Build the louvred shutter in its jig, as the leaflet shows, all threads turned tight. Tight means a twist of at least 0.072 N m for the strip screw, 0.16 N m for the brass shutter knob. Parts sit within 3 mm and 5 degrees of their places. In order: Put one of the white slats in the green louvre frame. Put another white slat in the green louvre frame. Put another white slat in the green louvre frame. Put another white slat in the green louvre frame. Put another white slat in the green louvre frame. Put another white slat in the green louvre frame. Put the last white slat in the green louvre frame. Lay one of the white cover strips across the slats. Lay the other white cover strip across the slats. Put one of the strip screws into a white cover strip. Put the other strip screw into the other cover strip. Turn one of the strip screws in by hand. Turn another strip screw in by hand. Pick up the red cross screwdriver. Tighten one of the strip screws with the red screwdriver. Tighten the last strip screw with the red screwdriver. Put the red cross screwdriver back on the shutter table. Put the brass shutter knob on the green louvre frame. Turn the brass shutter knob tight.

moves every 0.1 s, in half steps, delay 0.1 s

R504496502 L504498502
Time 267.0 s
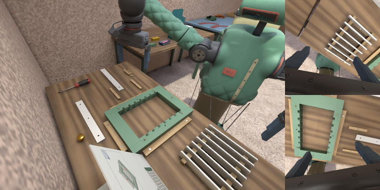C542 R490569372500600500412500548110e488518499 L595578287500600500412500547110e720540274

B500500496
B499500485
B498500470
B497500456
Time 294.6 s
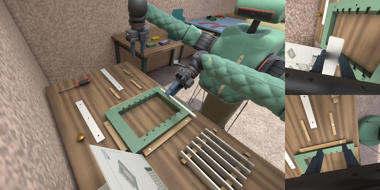C542 R494576410500600500579500561047e498539537 L528599358432555452542583536033e621553272

R500474397 L453476506472498532500e449486534
R508478400498500499493 L452476507473498530500
R519482400 L452474507473498530500
R529486407496500500500e492484406 L454474508473498530500
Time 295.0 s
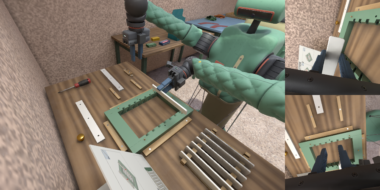C542 R494572386501600500579499561028e494532511 L516594359423525442519597517033e608548281

R543490408496500500500e495486409 L457476508473498530500
R552494412495500497500e497490410 L459476509474498529500
R560500410495500497500e498494408 L475482505484500518500
R567502412495500497497e500496412
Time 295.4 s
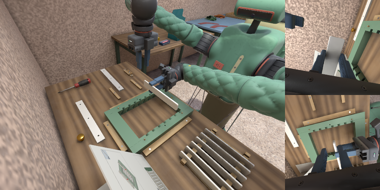C542 R502571370503600498579499561028e494528499 L508591361421502438501600501033e601545287

R569502411495500497500e502498408 L504496498499500502500
R571502413495500497500e504500410
R568502413495500497500e507502409 L502498501
R564502420495500497500e508506414
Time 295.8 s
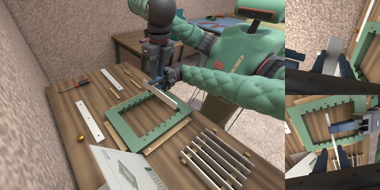C542 R516572352505600495579499561025e495526481 L508590360421500439500600500033e600544288

R543502449e505508441
R517500480
R502496501
hold
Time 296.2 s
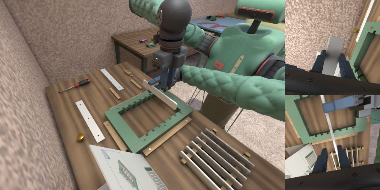C542 R523573342506600493579500561025e497525470 L508590361421500439500600500033e600544288

hold
hold
R502498501
R501498503
hold
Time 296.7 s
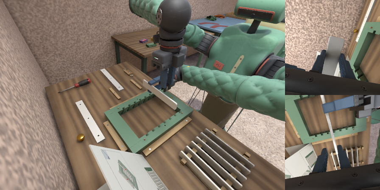C542 R522573343506600493579500561025e497525471 L508590360421500439500600500033e600544288

hold
hold
R486524525504500505497
R474548547511498509500
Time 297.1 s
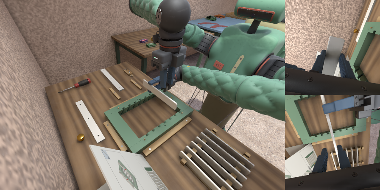C542 R521574344505600494579500561025e496526472 L508590360421500439500600500033e600544288

R474558547511498509500
R486548529507500507500e492516505
R496540514
R501530503
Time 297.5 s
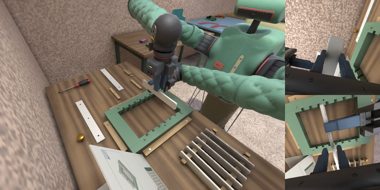C542 R517586351500600499579500562022e495528476 L508590361421500439500600500033e600545288

R503516499
hold
hold
R503496502500500500478
hold
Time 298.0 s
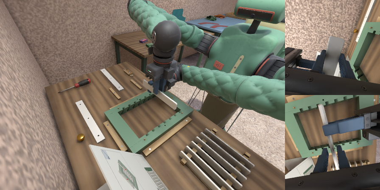C542 R517588351500600499579500562022e494529476 L508590361421500439500600500033e600544288

R503498499
hold
hold
R503498499500500500500
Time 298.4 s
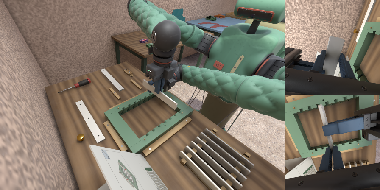C542 R517588351500600499578500562006e494529476 L508590361421500439500600500033e600544288

hold
hold
L503496502500500500522
hold
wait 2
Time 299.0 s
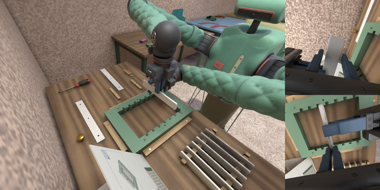C542 R517588351500600499578500562006e494529475 L508590361421500439500600500054e600545288

R502496501
hold
L512498508
L529498521
L555500514505498492500e509506489
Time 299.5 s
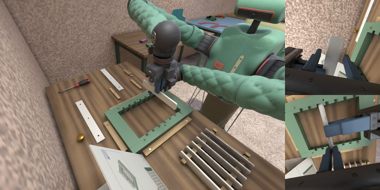C542 R517588351500600499578500562006e494529476 L510590362421500439500600500055e599545289

L579504485515496477500e549510458
L592508454525496466497e588516431
L594516440528496461500e606524421
L592520436528496461500e614528424
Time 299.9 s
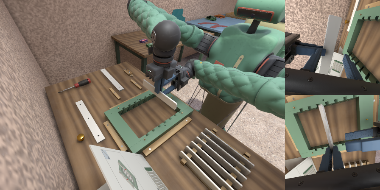C542 R517588351500600499578500562006e494529476 L525592357424521439517598512052e609545281

L588524433529496459497e622528429
L586524434529496459493e628526435
L583522435528496461500e630526443
R512508515496500507500 L586524434528496461497e632530450
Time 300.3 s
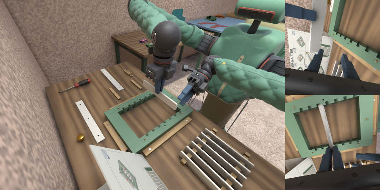C542 R517588351500600499578500562006e494529476 L545598342439557446546582534045e641550264

R532528540488500518500 L586524437528496461500e630532458
R546542558483502527500 L589522436529496459496
R550544566479502529500 L588520438528496461500
R550546563479500529500 L585520438528498461496
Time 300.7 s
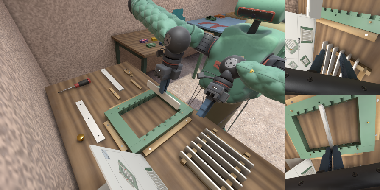C542 R524595359486599490578517561006e494528483 L561603329457579457563561548038e662555258

R550548563479500529500e502494537 L585520438528498461500e610534488
R550548563481502529500 L588520438529498459496e607532493
R550544563481502529500 L588518438528498461500e595530500
R546546558483500527500 L591518437529498459496
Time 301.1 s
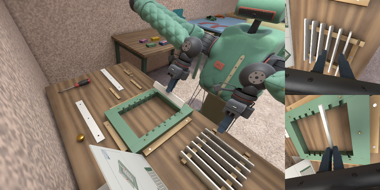C542 R534605371466591477572541556006e495526492 L579607316482595475576530558030e687561255

R536542547483500522500 L587516440528498461500
R518544531487500516500 L569512452522498469500
R495544508495502508500 L534504477511498483500
R485536497
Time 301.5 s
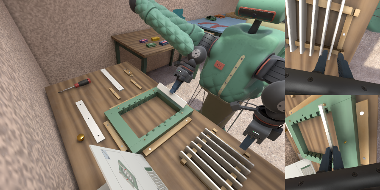C542 R540616379453582467565557550006e494528491 L595611304505600493579500562026e705569256

R489518498
hold
hold
hold
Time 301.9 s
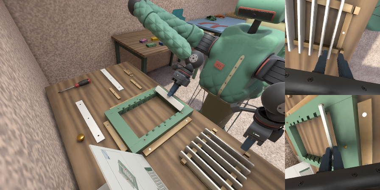C542 R538618379453582468565557550006e493530490 L595611305506600492579500562026e705569256

hold
hold
R498498503 L497496505
hold
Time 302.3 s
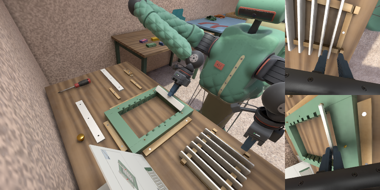C542 R538618378453582468565557550006e493530490 L595611305506600492578500562026e705569256

hold
hold
R498506499
R493512496499500502500e496510488
R494512494e497508486
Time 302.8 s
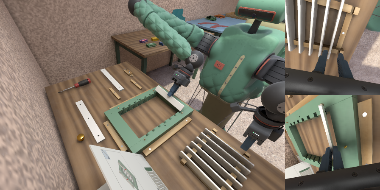C542 R538619378453582468565557550006e493531490 L595611305506600492579500562026e704568256

R500506496
R499504497498498499500
R497506498497496498500
R491510499495496497500
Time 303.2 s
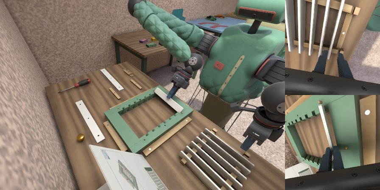C542 R537621377453582467564558550006e492532490 L595611305506600492579500562026e704568256

R491512499
hold
R499500502
hold
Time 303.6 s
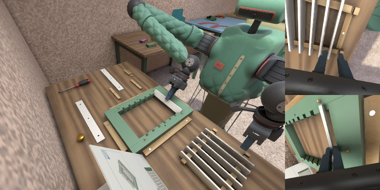C542 R536623376454582465564558550006e491534491 L595611305506600492579500562026e704568256

hold
R501500503500500500510
R501500503500500500508
hold
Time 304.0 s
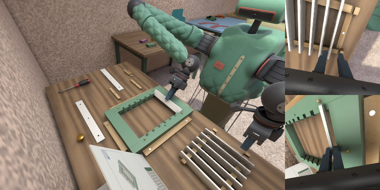C542 R535623376454581464564558550011e491535491 L595611305506600492579500562026e704568256

hold
R502500504
R515476514500500500503
R530448527503496499500e514468519
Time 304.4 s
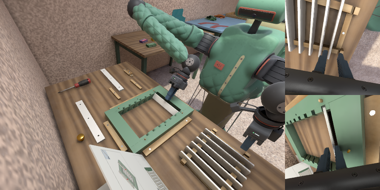C542 R536622376454581465564558550014e491534491 L595611305506600492579500562026e704569256

R534430536513484499500e522450536
R523430541523468501500
R486448548531460501500
R446468551532458499500
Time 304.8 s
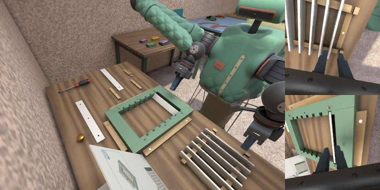C542 R541609384459585467555552565016e495525499 L595610305506600492579500562026e704568256

R420480553530458498500e504526605
R413486553527456499503e506532597
R413486553527456499500e507534588
R414484552525456497500e506538575
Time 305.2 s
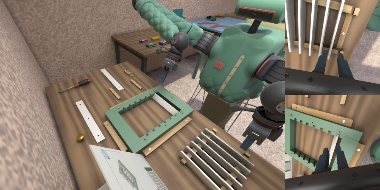C542 R522606396470592476528533590019e498531526 L595611305506600492579500562026e704569256

R414484552524454496500e506538564
R413486553525454495500e504536560
R412488555523454494500e504536548
R412486555520452494503e504534541
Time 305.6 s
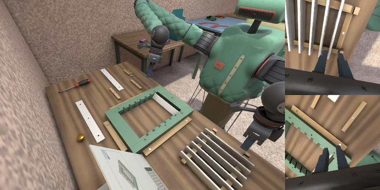C542 R504603406481597484497516599019e500538540 L595611305506600492579500562026e705569256

R414484552519452493500e504526531
R411484552520452491500e501524524
R414484552518452490500e497524515
R413484553517452489500e498520511
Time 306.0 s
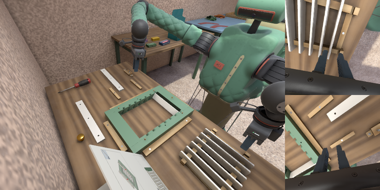C542 R486600417492599492464504593022e501543547 L595611305506600492579500562026e705569256

R413484553514452490500e497516505
R418484549512454489500e494514498
R450488532507470493500
R482494512
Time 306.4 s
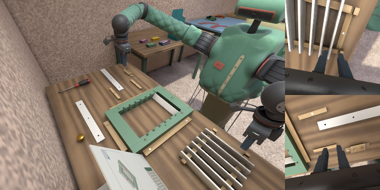C542 R470598426501600499439501579022e501546549 L595611305506599492579500562026e705569256

hold
hold
hold
hold
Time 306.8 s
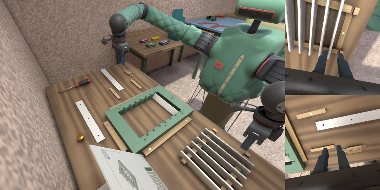C542 R470598426501600499438501578022e501546549 L595611305506600492579500562026e705569256

R503498499 L503498499
hold
hold
hold
L483528522507500504497
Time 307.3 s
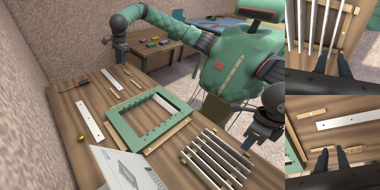C542 R470598426501600499438501578022e501546549 L595611305506600492579500562026e705569256

L464558541511500509496
R502498501 L463572543511500509500e462518492
L473564530507500507500e470514495
L490548515
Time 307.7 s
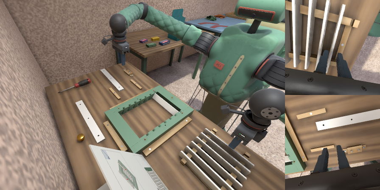C542 R470598426501600500438501578022e501546549 L589622311501600498578500562022e700572255

L498534506
L502518501502500501500
hold
hold
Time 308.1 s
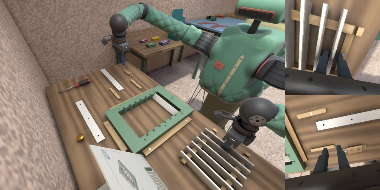C542 R470598426501600499438501578022e501546549 L588629313500600500578500562022e699573254

L502498501500500500478
hold
hold
hold
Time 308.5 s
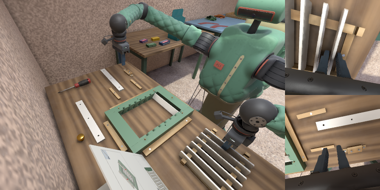C542 R470598426501600499438501578022e501546549 L588629312500600500578500562006e699574254

hold
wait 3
L502488501
L502476501
L502458501
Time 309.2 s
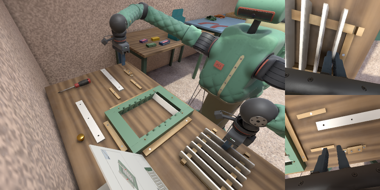C542 R470598426501600499438501578022e501546549 L588627312500600500578500562006e699573254

L500444504
L491438513498500503500
L481442526494500506500e460468500
L460460548491500511500e429466499
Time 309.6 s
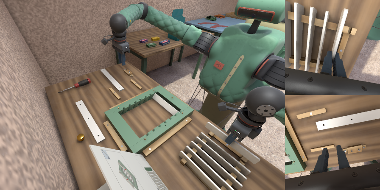C542 R470598426501600499438501578022e501546549 L586617314499600499578501562006e698570255

L440480571487500516500e401470498
L430496583485500516500e379474500
L426500585484500518500e369470508
L427500586485500519500e369468515
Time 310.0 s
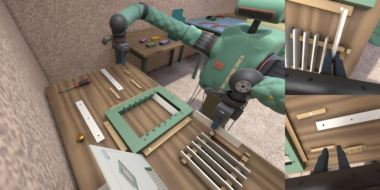C542 R470598426501600500438501578022e501546549 L574614328489599489578515561006e681563254

L429500587485500519500
L430498586485500519500
L429498583485500519500
L429498583485500519500e365474546
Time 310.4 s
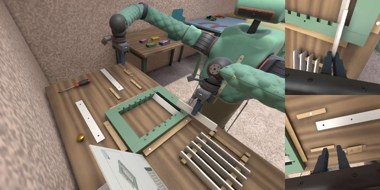C542 R470598426501600499438501578022e501546549 L557614348475594477574534558006e647555261

L428498585484500518500
L429498583484500518500
L429500583485500519500
L434504572486502517500
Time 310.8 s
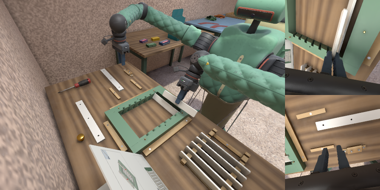C542 R470598426501600499438501578022e501546549 L541615365464587467568549554006e619550274

L442510556487502516500e410492558
L455522526e443508537
L471530500497500505500
L488524490
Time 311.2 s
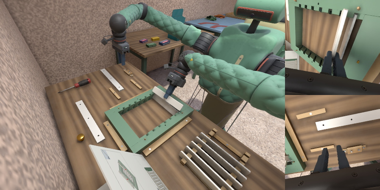C542 R470598426501600499438501578022e501546549 L531619372458582461565557550006e606550281

L497508493
hold
hold
L501506498
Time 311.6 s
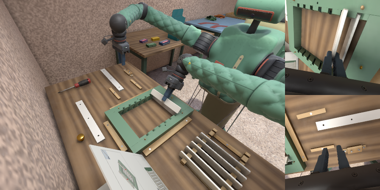C542 R470598426501600499438501578022e501546549 L530621372457582461565557550006e606551281

L496512495
L496512495
L496506500502500501500
L497504501503502502500
